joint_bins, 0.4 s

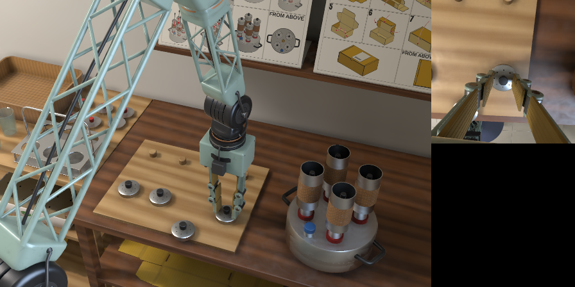R joints 20 37 128 0 15 -16, 586 -206 52, 0 0 -100, -8 -100 0, 42. Torso joints 72. Camera -392 -537 1145, 72 27 -64, 34 -94 0

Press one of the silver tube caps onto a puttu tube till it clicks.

128 128 128 127 128 129 13 128
